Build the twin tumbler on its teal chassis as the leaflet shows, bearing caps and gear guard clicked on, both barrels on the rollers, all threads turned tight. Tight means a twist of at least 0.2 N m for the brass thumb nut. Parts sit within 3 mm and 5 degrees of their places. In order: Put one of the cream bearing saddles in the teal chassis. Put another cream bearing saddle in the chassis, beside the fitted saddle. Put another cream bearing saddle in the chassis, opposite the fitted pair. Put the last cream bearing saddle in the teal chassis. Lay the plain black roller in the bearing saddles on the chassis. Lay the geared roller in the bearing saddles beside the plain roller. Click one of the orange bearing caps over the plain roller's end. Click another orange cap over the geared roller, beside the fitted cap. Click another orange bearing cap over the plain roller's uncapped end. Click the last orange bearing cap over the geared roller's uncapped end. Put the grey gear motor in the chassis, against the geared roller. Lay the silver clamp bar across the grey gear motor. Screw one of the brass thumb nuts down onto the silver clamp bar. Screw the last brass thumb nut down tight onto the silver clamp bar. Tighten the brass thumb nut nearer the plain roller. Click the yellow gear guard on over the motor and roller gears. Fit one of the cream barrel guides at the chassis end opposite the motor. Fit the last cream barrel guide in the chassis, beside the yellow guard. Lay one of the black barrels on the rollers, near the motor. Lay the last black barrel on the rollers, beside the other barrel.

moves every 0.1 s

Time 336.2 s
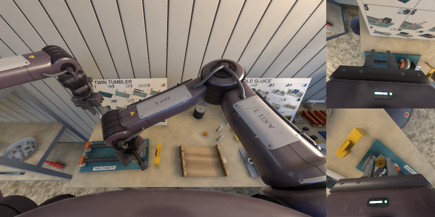C550 R469635288500600500433500426032e535541306 L414615337500600500600500503031e382529273 E500550

R501499499500455500500
R501499499500445500500
R501500499500444500500e495483495
R501499499500444500500
R502499499500444500500
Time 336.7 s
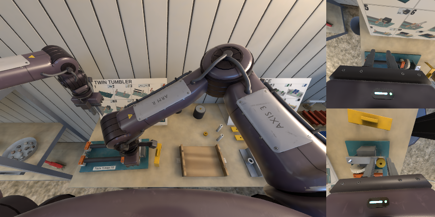C550 R469635288501600500525500403032e533532304 L414615337500600500600500503031e382529273 E500550

R502500499500444500500e494482492
R501499499500444501500
R501499499500444500500
R501499499500444500500
R501499499500444500500e496491495
